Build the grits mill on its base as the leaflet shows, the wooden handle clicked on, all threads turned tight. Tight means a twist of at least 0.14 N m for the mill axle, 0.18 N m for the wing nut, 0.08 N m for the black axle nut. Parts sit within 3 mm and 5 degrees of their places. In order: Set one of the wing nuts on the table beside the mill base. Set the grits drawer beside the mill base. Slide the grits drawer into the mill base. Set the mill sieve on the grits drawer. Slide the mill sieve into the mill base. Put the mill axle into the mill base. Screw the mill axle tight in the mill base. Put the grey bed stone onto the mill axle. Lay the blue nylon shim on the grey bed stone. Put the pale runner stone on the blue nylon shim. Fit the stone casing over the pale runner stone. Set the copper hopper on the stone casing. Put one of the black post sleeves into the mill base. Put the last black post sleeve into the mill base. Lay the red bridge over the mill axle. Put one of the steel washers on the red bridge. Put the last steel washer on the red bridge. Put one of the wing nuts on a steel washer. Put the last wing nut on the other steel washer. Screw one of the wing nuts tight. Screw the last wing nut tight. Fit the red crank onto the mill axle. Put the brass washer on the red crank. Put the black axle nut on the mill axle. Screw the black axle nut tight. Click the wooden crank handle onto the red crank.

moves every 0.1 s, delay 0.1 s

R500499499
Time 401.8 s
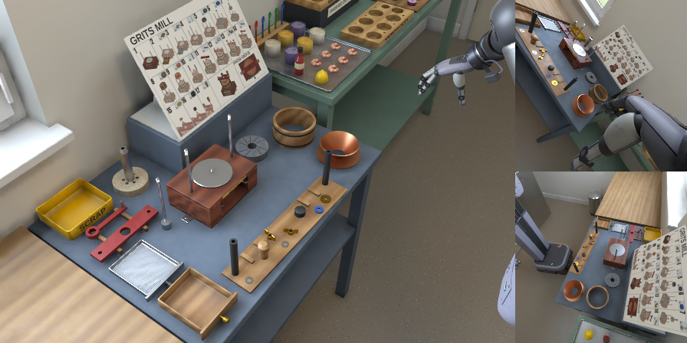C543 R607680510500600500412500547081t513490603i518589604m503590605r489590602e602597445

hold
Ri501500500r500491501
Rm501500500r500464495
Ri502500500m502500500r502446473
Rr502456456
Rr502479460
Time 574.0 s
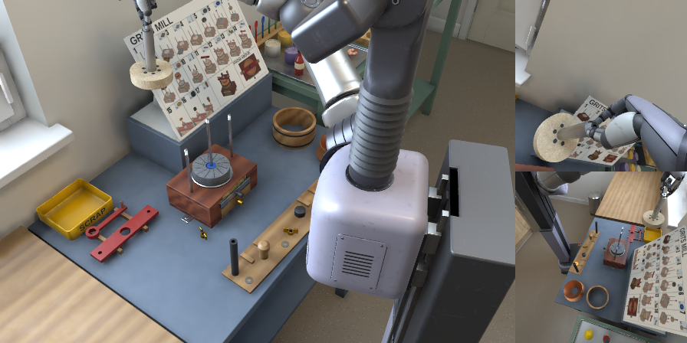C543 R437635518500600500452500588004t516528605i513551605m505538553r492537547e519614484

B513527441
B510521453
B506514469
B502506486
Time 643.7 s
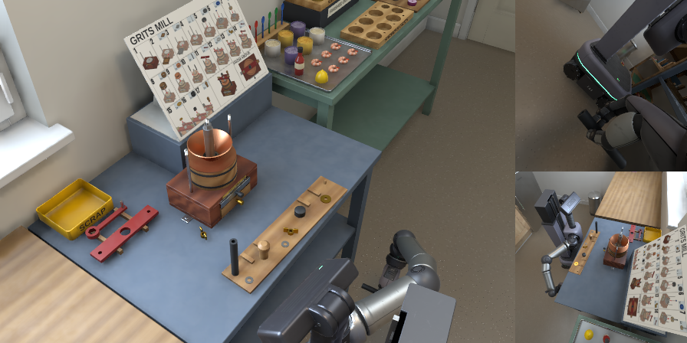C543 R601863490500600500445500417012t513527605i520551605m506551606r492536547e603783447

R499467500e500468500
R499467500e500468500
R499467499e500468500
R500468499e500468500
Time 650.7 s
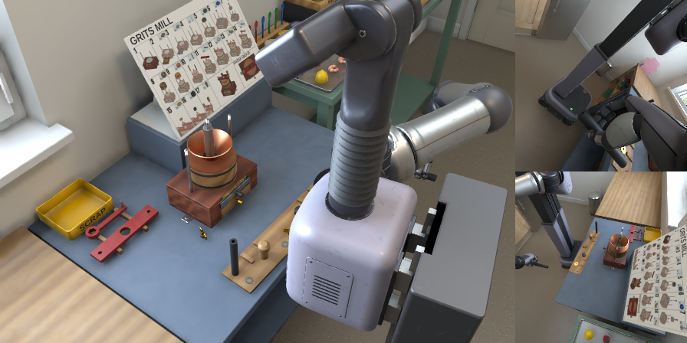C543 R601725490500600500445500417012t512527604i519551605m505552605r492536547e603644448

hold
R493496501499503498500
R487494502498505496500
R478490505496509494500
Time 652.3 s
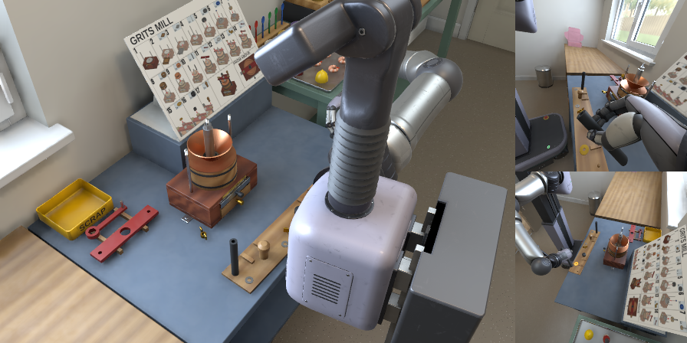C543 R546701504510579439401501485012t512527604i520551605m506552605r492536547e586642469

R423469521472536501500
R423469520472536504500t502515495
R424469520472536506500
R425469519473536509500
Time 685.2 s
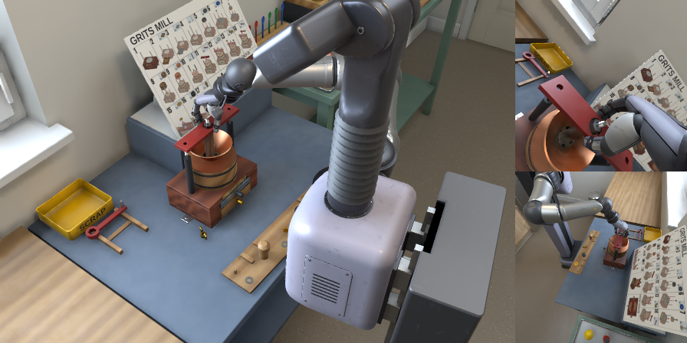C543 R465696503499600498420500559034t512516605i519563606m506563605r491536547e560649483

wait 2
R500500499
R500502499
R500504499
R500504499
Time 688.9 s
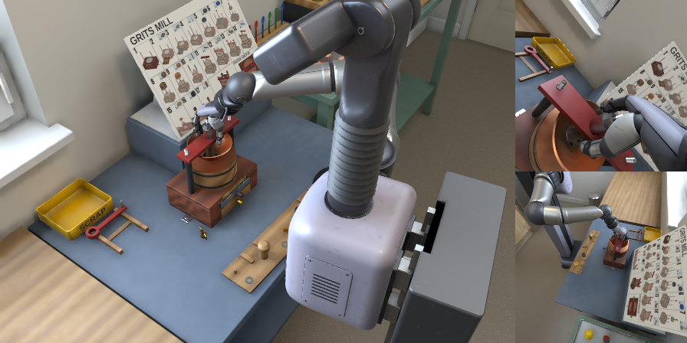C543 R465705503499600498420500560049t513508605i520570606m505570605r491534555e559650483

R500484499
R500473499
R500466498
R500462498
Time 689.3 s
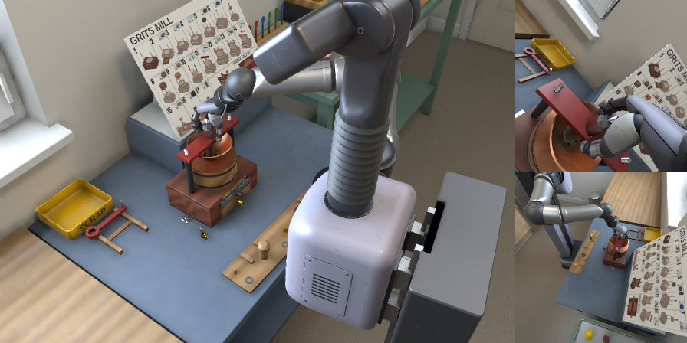C543 R465701503499600498420500560049t513508605i520570606m505570605r491534555e560650483

R500461498
R500466499
R500474499
R499483499
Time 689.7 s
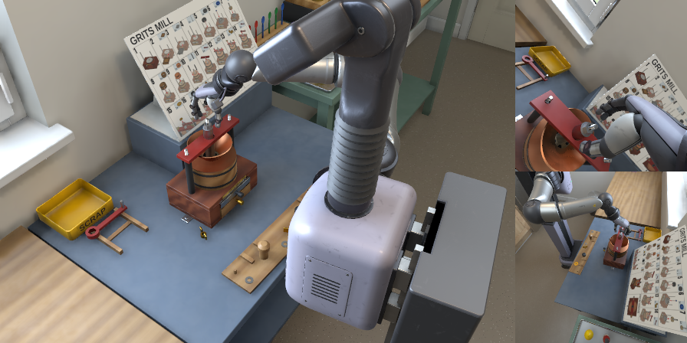C543 R466690502499600498420500559049t513508605i520570606m505570605r491534555e560648483

hold
hold
R500499499
hold
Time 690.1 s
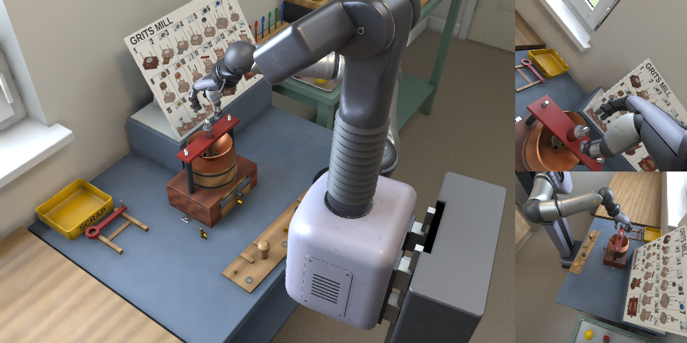C543 R465686502499600498420500559049t513508605i520570606m505570605r491534555e560648483

hold
Ri500501500m500499500
Rt500496500i499506500m499490496
Rt500489500i496513500m499475483
Rt500484499i495516498m500470468
Rt500485498i494513497m500478466
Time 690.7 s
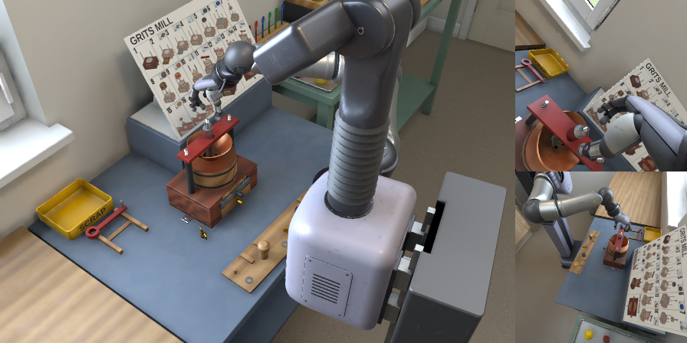C543 R465686502499600498420500559051t513502605i518579606m504552595r491534555e560648483

Ri496507498
Rt500495499m501497490
Rm501499495
Rm500500496
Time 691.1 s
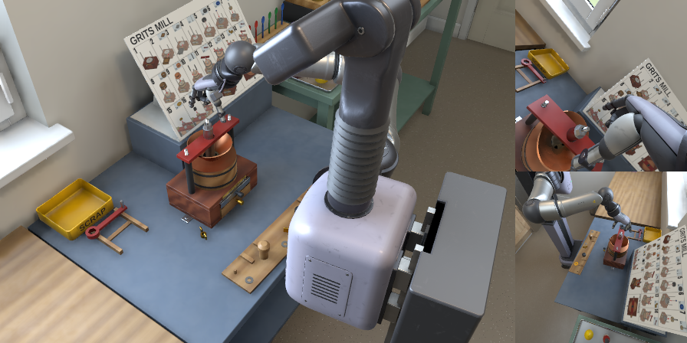C543 R465686502499600498420500559061t513490603i513589604m505536566r491534555e560648483

hold
R500500496500498500500t500509500i500492501
R500503491500496500500t500512497i500489497m500500499
R501507484500492500500t500513493i500487493
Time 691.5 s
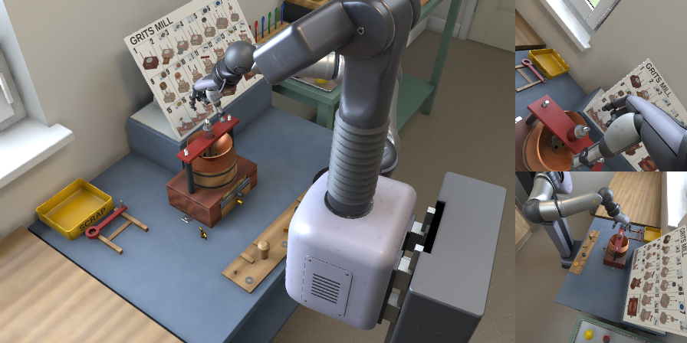C543 R465686502499600498419500559054t513494604i513584605m505536563r491534555e560648483

R502511475499487500500t500513487i500488487
R503516466499481501500t500511490i500490490
R504520456499476501500t501511493i501490494
R505526447498471501500t501510497i501491498
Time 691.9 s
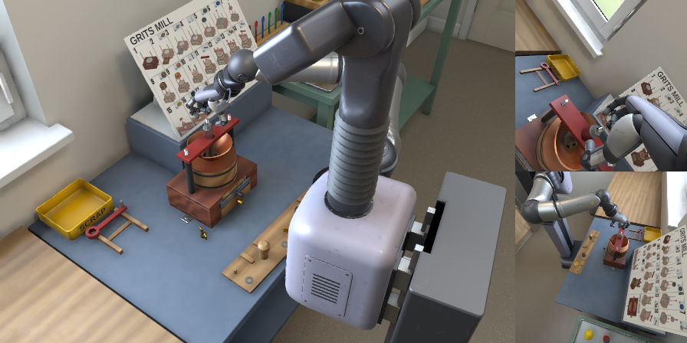C543 R466690495499600497411500546029t513510592i513568593m505536562r491534555e562648482

R506531438498465500500t500505498i500496498
R508537432497461500500t500501500i500497500
R510542428497457500500t500501500
R513547428497455500500
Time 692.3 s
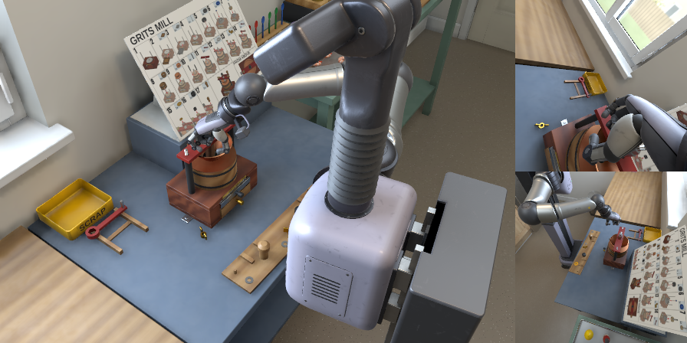C543 R468699476500600495401501511020t513516590i514562591m505536562r491534555e566650481

R515551429497453499500i500497499
R517554432497452499500t501508498i502490497m500500498r500501498
R519558436497451498500t500501500i500500499m500501500r501500500e472512507
R521559441497452498500i499503501r500500501e466515508
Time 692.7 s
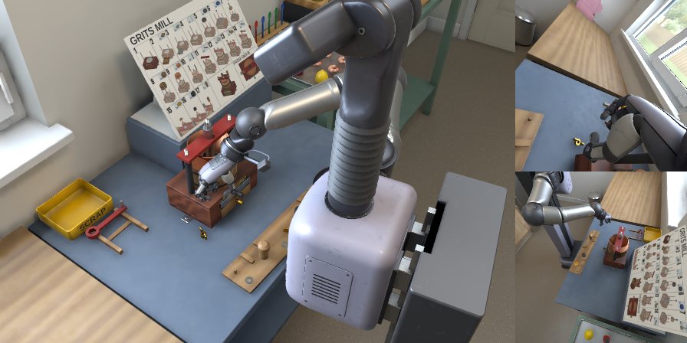C543 R473715454504600492408501461013t514521590i515555590m505536561r491534554e563651482

R521558445497454498500i499505502m500500501e462520507
R520553451497459499500
R518548457498463499500
R516541464499469499500
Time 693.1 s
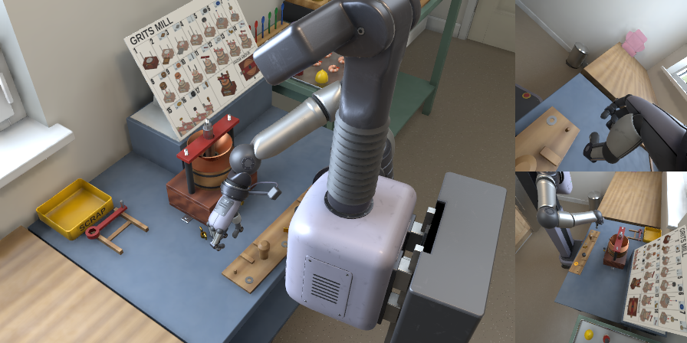C543 R480733437510599492436500423017t514519590i514560592m505537562r491534556e552657484

R514533470499474499500
R515527480500481499500
R521523490500487499500
R522521498
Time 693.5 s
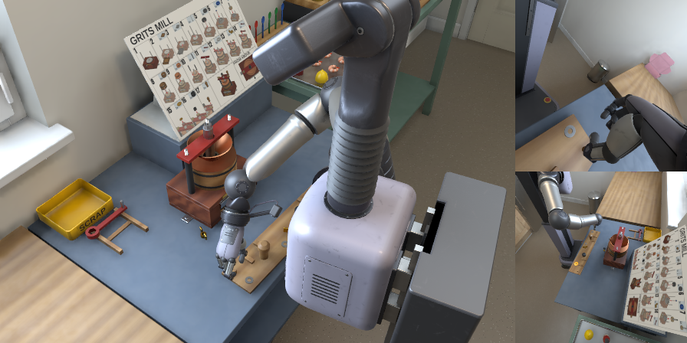C543 R485744428512599494460500408017t514519590i514560592m505537562r491534556e541662484

R519520502
R512517502500499500500
hold
R502505500
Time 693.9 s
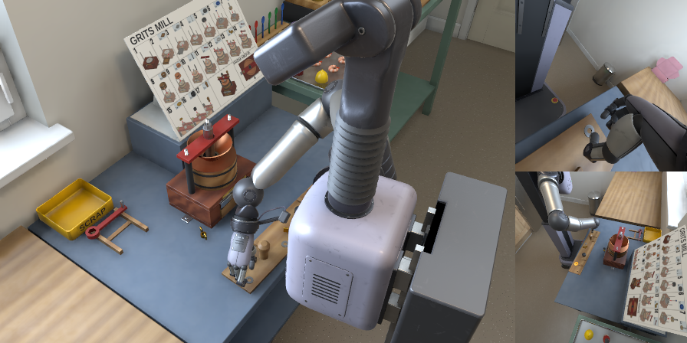C543 R491750429513599495464500407017t514519590i514560592m505537562r491534556e542664484

hold
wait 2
R500505499
R500510498
R501514498
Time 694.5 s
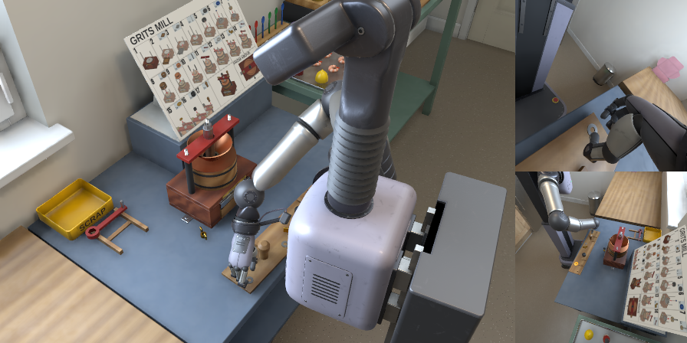C543 R491751429513599495464500407017t514519590i514560592m505537562r491534556e542664484

R501513499
R500509499
R500505499
hold
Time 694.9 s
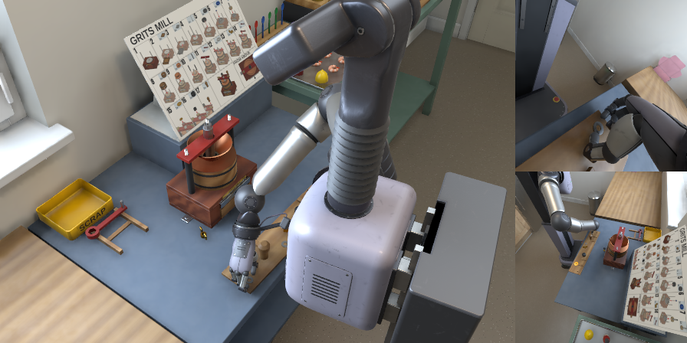C543 R491755429513599495464500407017t514519590i514560592m505537562r491534556e540666484

Rt501504500i501496500
Rt501505500
Ri501495500
R500501500i500496501
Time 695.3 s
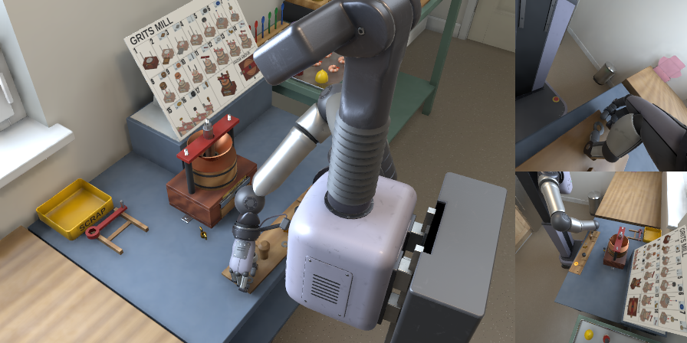C543 R491756429513599495464500407013t514521590i515557591m505537562r491534556e540666484

Ri500496501
Rt500502501i500496501
Rt500503500i500495500
Rt500503500i500495500
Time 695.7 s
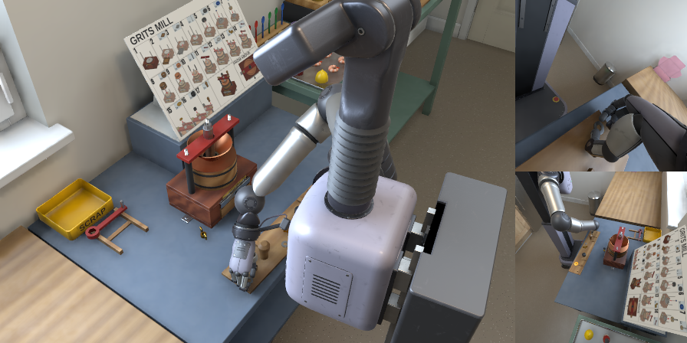C543 R491756429513599495464500407008t515524590i515552592m505536562r491534556e540666484

Rt500499500i500499500
Rt500502499i500497499m500500499r500500499
Rt500504498i501495497m500500497r500500497
Rt500505498
Rt500506498i501494497m500500497
Rm500500497r500500498
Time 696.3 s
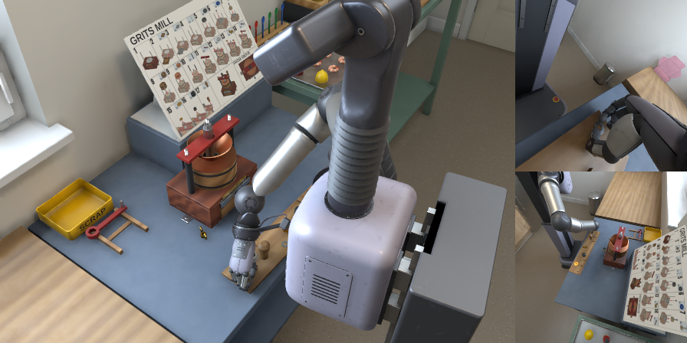C543 R491756429513599495464500407007t515525590i515552591m505536560r491534554e540666484

Rr500500498
R500497500
R500492500m500500497r500500498
R500487500
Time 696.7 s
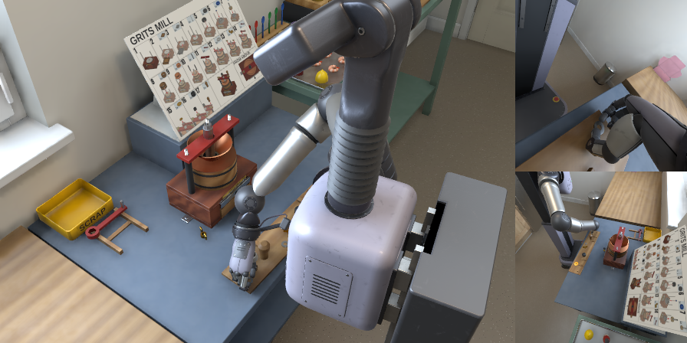C543 R491756429513599495464500407007t514525590i515552591m505536557r491534551e540666484

R499484499r500501498e508495501
R500488499i501494498m500501498r500501498
R500493499
hold
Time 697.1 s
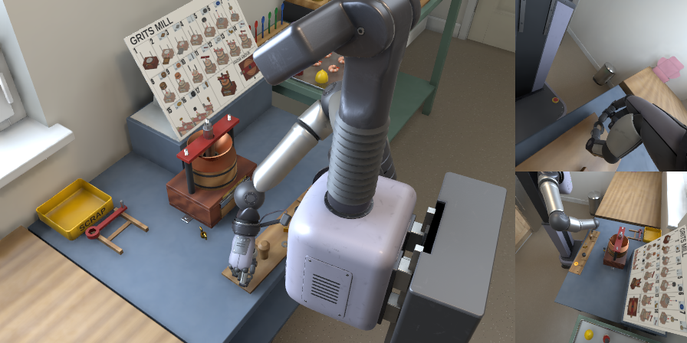C543 R491752429513599495464500407007t514525591i515552591m505537554r491535549e542665484

Rr500501498
hold
hold
R498491501
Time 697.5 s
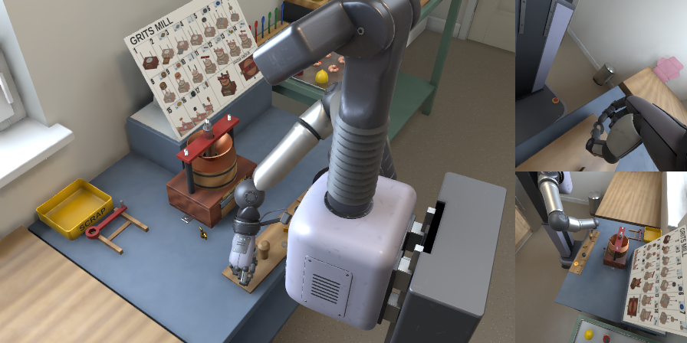C543 R491751429513599495464500407007t514525591i515551592m505538553r491536547e543665484

R496482505
R489471516
R481465529500500499500
R473458542
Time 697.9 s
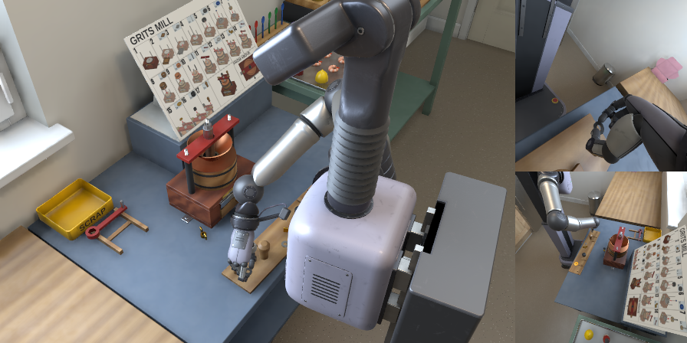C543 R490747430513599495464500407007t514525591i515551592m505538553r491536547e544663484

R467452551
R464447556500500499500
R463444557
R463443557e487490501
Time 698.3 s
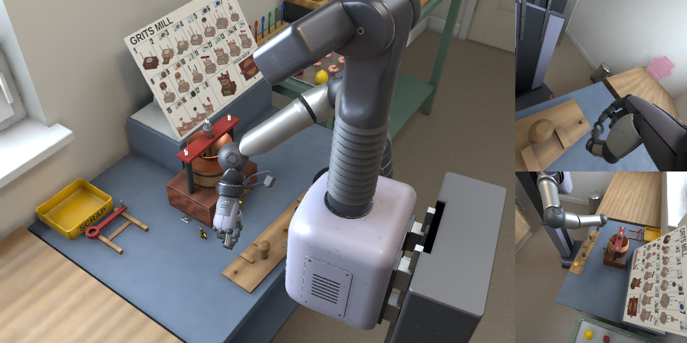C543 R481733445514599495464500407007t514525591i515551592m505538553r491536547e545658485

R463442557
R463443557500500499500
R462445556
R463449553
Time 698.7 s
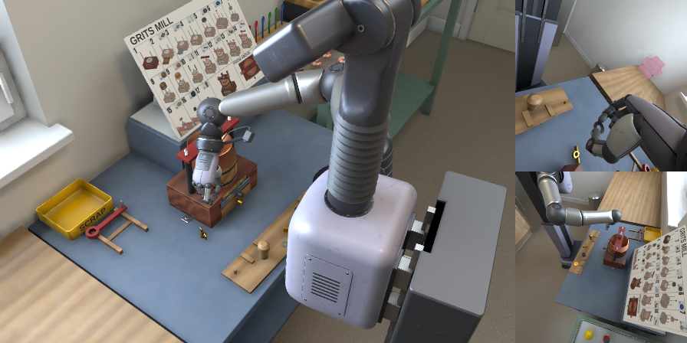C543 R469716463514599495464500407007t514525591i515551592m505538553r491536547e540654485

R465454547
R470464539
R476475530
R485491519
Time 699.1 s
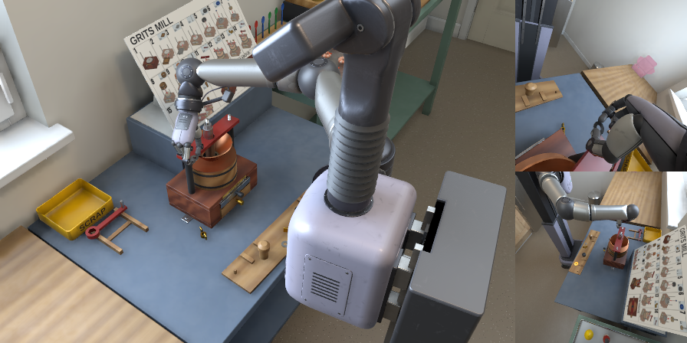C543 R458701479514599495465500407007t514525591i515551592m505538553r491536547e527650484

R491503511
R496507505
hold
R500502500501500500500
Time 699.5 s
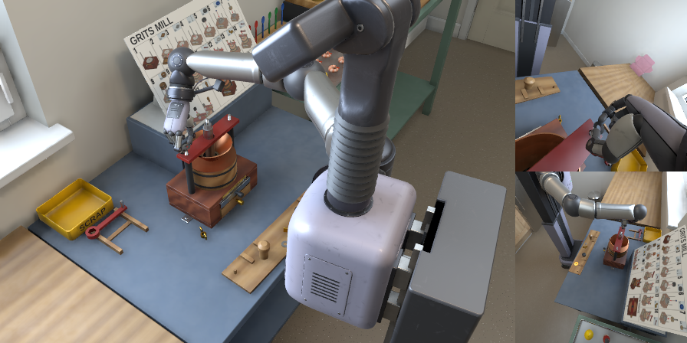C543 R454700485514599495464500407007t514525591i515551592m505538553r491536547e521650483

hold
hold
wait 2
R500499498503500500500
R499499497505500500500
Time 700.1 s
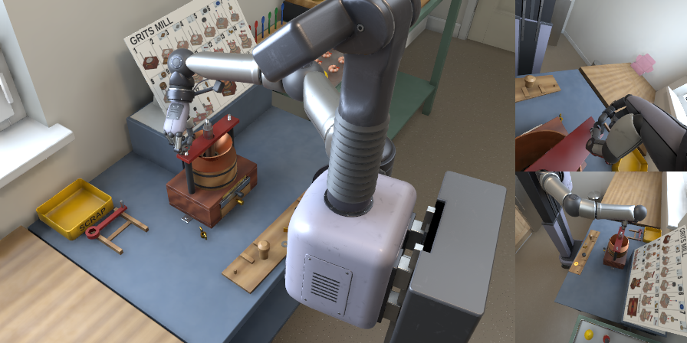C543 R454700485514599495465501407007t514525591i515551592m505538553r491536547e521650483

R499499497506500500500
R499499497506500500500
hold
hold
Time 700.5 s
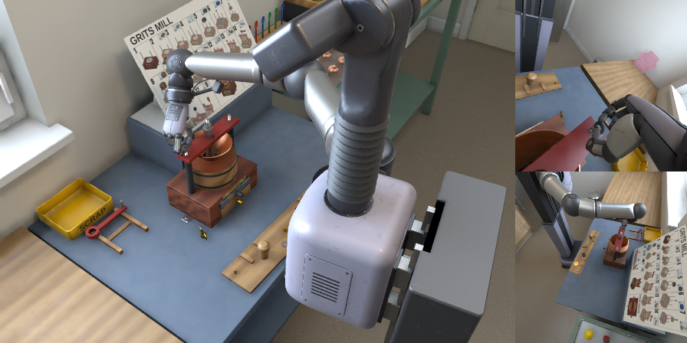C543 R453700485515599501464506407007t514525591i515551592m505538553r491536547e521649483

hold
hold
hold
hold
R501499498
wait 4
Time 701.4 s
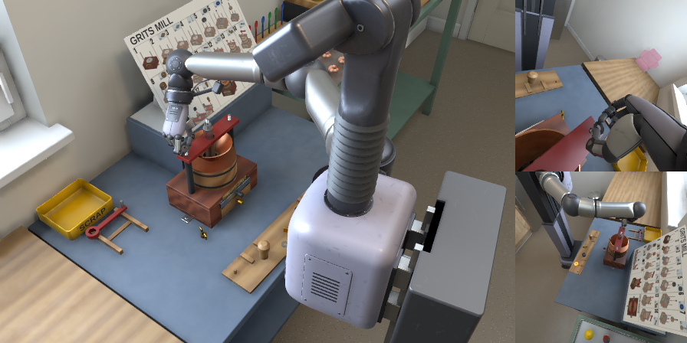C543 R453700485515599503464508407007t514525591i515551592m505538553r491536547e522649483

R501500499
R501502499
R501504499
R500507499
R500508499
R500509498
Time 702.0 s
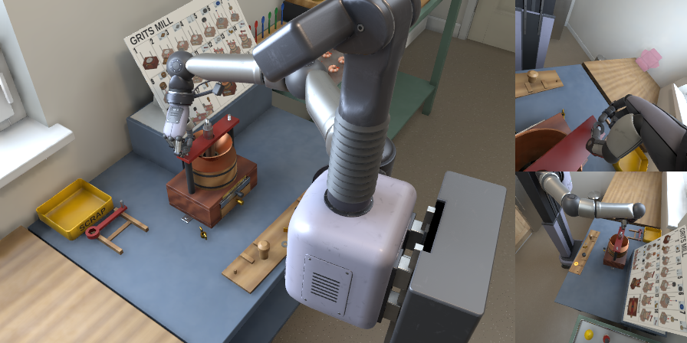C543 R453702485515599503464508407007t514525591i515551592m505538553r491536547e522649483

R500509498t500504498i501495497
Rt500501499i500498499
Rt500499500i500501500
Rt500498500i500502500
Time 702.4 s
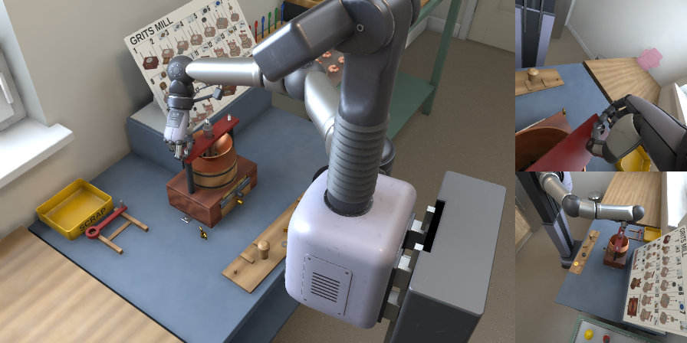C543 R453705485515599502464508407007t514525591i515551592m505538553r491536547e522650483

Rt500496500i500504500
Rt500497500
Ri500503500
Ri499503500
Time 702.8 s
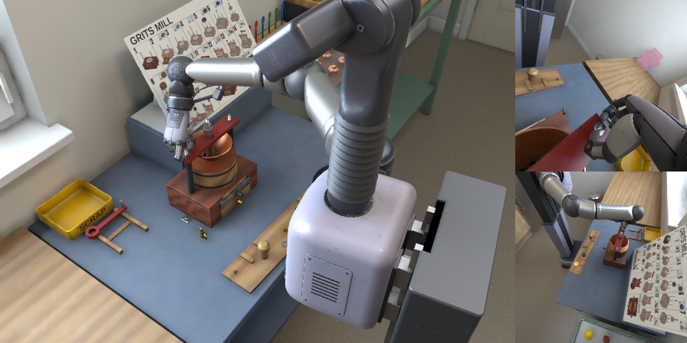C543 R453705485515599503464508407012t514521591i515555592m505538553r491536547e522650483

hold
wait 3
R501491499
R501484499t500497500i499505500m500500502r500499502
R505480497500498500500i499504500m500500505r500499504e505496502
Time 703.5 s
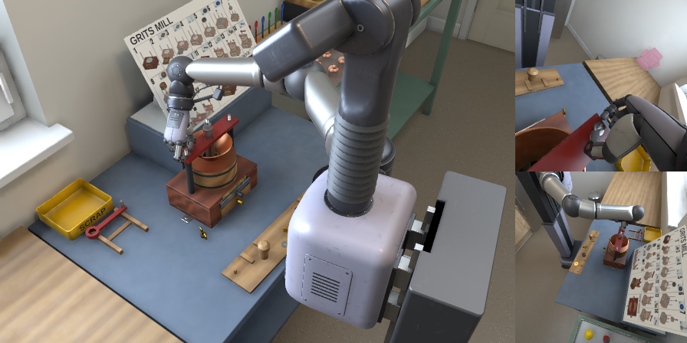C543 R453705485515599503464508407014t514521591i514557592m505538553r491536547e522650483

R510482493500494500500t500498500r500500505e507498503
R517490489499490500500m500500505r500499505
R525497486499485500500i500499500m500499504r500499504
R534508482499481500500m500499504r500499503
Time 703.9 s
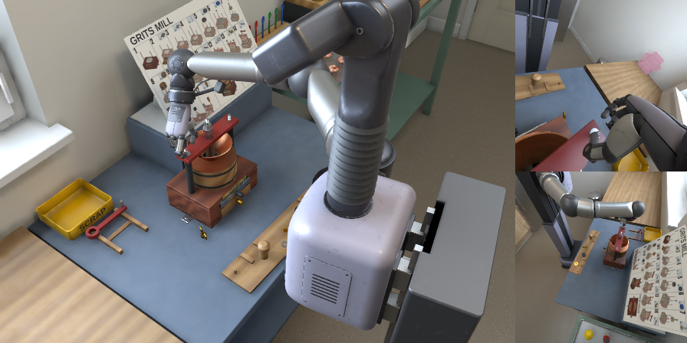C543 R456699483514599503469507405018t514518590i514561592m505537558r491535552e524649484

R541519479499478500500r500500502
R547533477498476499500
R551545476498475499500
R554553476498475499500
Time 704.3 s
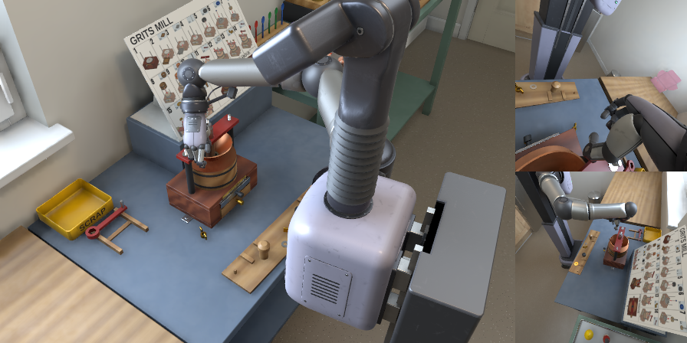C543 R467704478513599505490506401017t514518590i514560592m505536562r491534555e532650485

R555556475498474499500
R556556474497473499500
R557554472497473499500e522513499
R557552471498473499500e521514498
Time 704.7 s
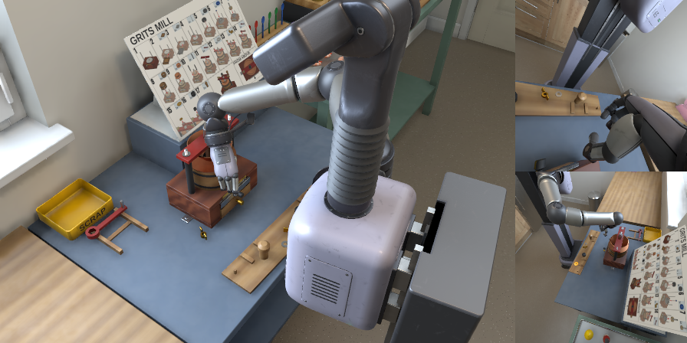C543 R484721471513599507518504402017t514518590i514560592m505536562r491534555e541654486

R556549471498473499500
R552544474498474499500
R546539476498477499500
R538533480499481499500
